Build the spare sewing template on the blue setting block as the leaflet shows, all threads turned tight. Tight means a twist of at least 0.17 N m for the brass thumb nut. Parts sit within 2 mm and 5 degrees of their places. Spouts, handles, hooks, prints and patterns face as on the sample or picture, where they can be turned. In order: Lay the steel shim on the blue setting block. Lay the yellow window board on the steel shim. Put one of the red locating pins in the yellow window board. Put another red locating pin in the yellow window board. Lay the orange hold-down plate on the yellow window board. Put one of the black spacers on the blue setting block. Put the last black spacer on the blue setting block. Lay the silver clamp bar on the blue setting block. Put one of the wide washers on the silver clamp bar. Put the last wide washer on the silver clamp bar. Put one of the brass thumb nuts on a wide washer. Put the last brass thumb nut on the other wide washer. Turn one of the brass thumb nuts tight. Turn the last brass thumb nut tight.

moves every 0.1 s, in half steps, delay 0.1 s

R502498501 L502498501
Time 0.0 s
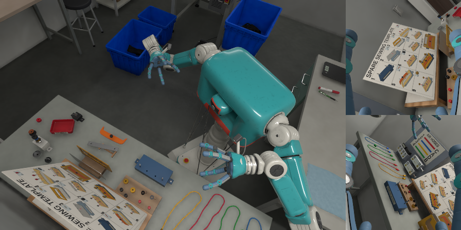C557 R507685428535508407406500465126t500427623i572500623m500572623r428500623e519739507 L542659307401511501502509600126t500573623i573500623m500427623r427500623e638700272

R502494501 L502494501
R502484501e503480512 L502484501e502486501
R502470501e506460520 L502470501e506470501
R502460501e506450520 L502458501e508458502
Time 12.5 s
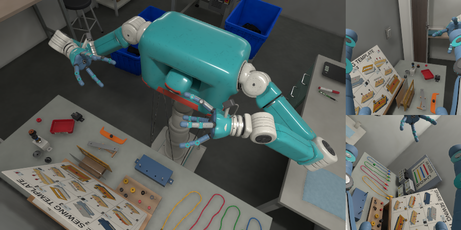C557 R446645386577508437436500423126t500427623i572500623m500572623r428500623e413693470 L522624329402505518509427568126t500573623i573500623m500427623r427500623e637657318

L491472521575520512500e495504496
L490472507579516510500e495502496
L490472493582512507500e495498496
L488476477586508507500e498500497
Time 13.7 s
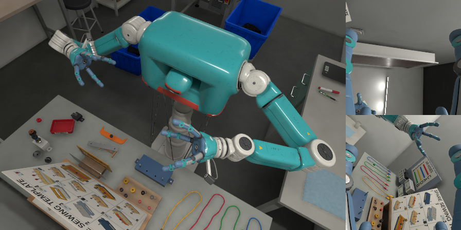C557 R446645386577508437436500423126t500427623i572500623m500572623r428500623e413693470 L511632302403483481524464410126t500573623i573500623m500427623r427500623e634657316

L498614450584478473500e496496498
L504622465582478470500e495496496
L512626476577478466500e495496496
L521626492573478464500
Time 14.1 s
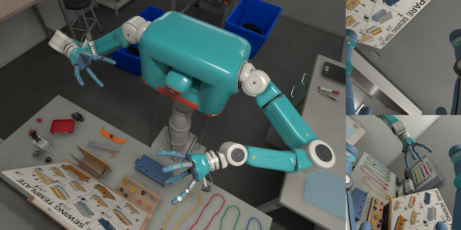C557 R446645386577508437436500423126t500427623i572500623m500572623r428500623e413693470 L512659293408521466538514408126t500573623i573500623m500427623r427500623e633656315

L529622506569480465500
L534616520564480466500
L538606529560482464500
L541596537556484464500
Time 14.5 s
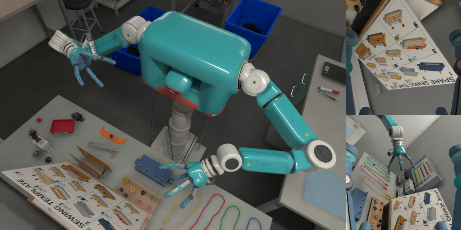C557 R446645386577508437436500423126t500427623i572500623m500572623r428500623e413693470 L520686296424559472558542430126t500573623i573500623m500427623r427500623e633655314

L545584542551486465500
L546570546547488466500
L543558545542490469500
L538548546537492473500
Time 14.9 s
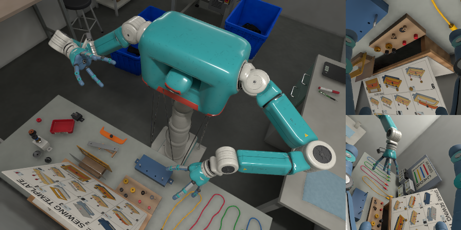C557 R446645386577508437436500423126t500427623i572500623m500572623r428500623e413693470 L530703306443582491575547453126t500573623i573500623m500427623r427500623e632655314

L536536543532494477500
L533528538528496480500
L528520532523496481500
L522514526518496484500
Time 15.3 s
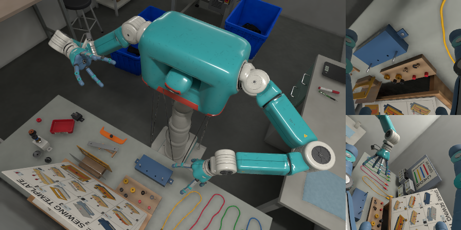C557 R446645386577508437436500423126t500427623i572500623m500572623r428500623e413693470 L537710314457590508584543466126t500573623i573500623m500427623r427500623e632655314

L516508518513498491500
L511506512508500494500
L506502505
hold
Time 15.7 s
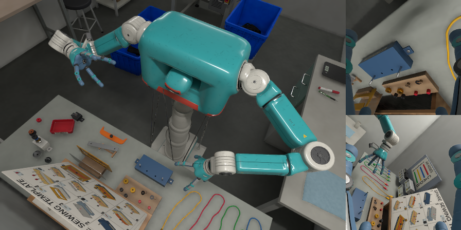C557 R446645386577508437436500423126t500427623i572500623m500572623r428500623e413693470 L539712317462591514586541470126t500573623i573500623m500427623r427500623e632656314

hold
hold
hold
hold
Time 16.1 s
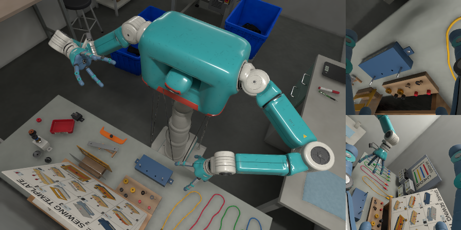C557 R446645386577508437436500423126t500427623i572500623m500572623r428500623e413693470 L539712317462591514586541469126t500573623i573500623m500427623r427500623e632656314

L501494502
hold
hold
R500498500t500501500i499500500m500499500r501500500 Lt500499500i499500500m500501500r501500500
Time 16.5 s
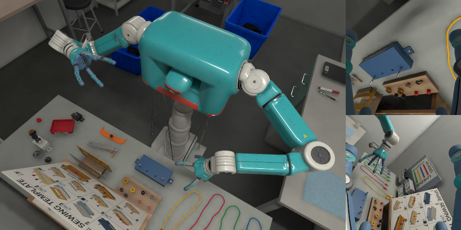C557 R446645386577508437436500423126t500427623i572500623m500572623r428500623e413693470 L539712317462591514586541469126t500573623i573500623m500427623r427500623e632655314

R499504496497500507500t500509500i491500500m500491500r509500500 Lt500491500i491500500m500509500r509500500
R497510490493498515500t500512500i488500500m500488500r512500500 Lt500488500i488500500m500512500r512500500
R495518484488496524500t500511500i489500500m500489500r511500500 Lt500489500i489500500m500511500r511500500
R494524477484496529500t500508499i490500499m500490499r510500499 Lt500492500i489500500m500511500r511500500
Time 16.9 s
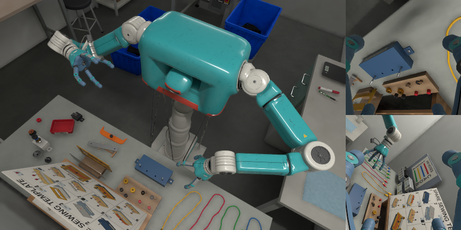C557 R445648384577512437438489422109t500439623i561500624m500561624r439500624e413693468 L539712317462591513586541469109t500561623i561500623m500439624r439500624e632655314

R491528474482494533500t500506500i489500500m500489500r511500500 Lt500494500i489500500m500511500r511500500
R491528474482494533500t500505500i489500500m500489500r511500500 Lt500495500i489500500m500511500r511500500
R493526473484494532500t500505500i488500500m500488500r512500500 Lt500495500i496500500m500504500r504500500
R493526473485492533500t500507500i489500500m500489500r511500500 Lt500494500i496500500m500504500r504500500
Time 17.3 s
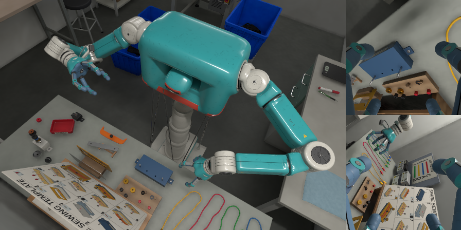C557 R443655378576523439447465422089t500446623i549500623m500549623r451500623e412693462 L539712317462591514586541469091t500554624i550500623m500450623r450500624e632655314

R491526474483490535500t500508500i489500500m500489500r511500500 Lt500493500i496500500m500504500r504500500
R491528474484490532500t500509500i488500500m500488500r512500500 Li485500499m500515499r515500499
R491528474484490532500t500508500i490500500m500490500r510500500 Lt500501500i498500500m500502500r502500500
R494526475484488532500t500509500i494500500m500494500r506500500 Lt500501500i499500500m500501500r501500500
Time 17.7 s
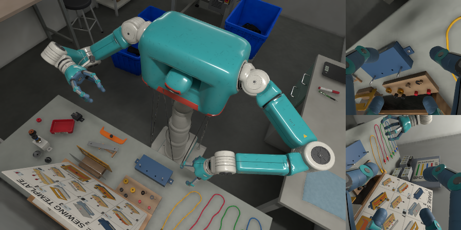C557 R441661372574533441465445425066t500456623i536500624m500536624r464500624e411692457 L539712317462591514586541469076t500548624i542500623m500458623r458500623e632655314

R494528475484486532500t500512500i496500500m500496500r504500500 Lt500498500i505500500m500495500r495500500
R493528473485486533500t500504499i492500498m500492498r508500498
R491528474486486532500t500515495i476500491m500476491r524500491
R491526474485486531500t500503499i497500499m500497499r503500499
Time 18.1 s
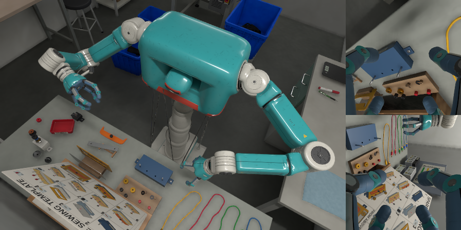C557 R439668367571544445488430429045t500467622i525500621m500525621r475500621e410691451 L539712317462591514586541469079t500547624i546500623m500454623r454500623e632655314

R493526473485484531500t500513497i489500496m500489496r511500496
R493528473485482531500t500497502i513500504m500513504r487500504
R494528475487482529500
R494528475487482529500
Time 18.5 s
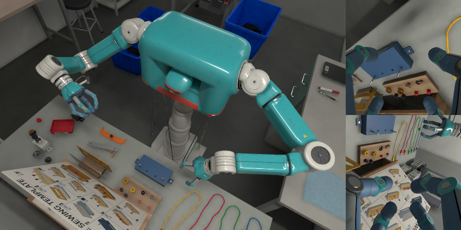C557 R438675361567554448513423437042t500471622i527500622m500527622r473500622e409690446 L539712317462591514586541469079t500546624i546500623m500454623r454500623e632655314

R491526474485480531500t500497501
R491526474487480529500
R493526473488480528500
R494528475488478528500
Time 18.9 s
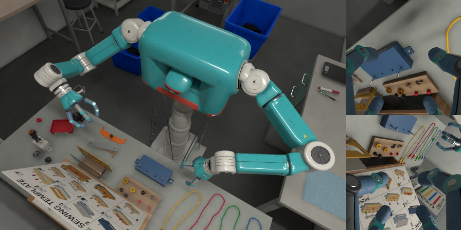C557 R435682355562563453539423449050t500468623i532500623m500532623r468500623e409688440 L539712317462591514586541469079t500546624i546500623m500454623r454500623e632655314

R494528475488476528500
R493526473487476527500
R493526473489476525500
R493528473490476527500
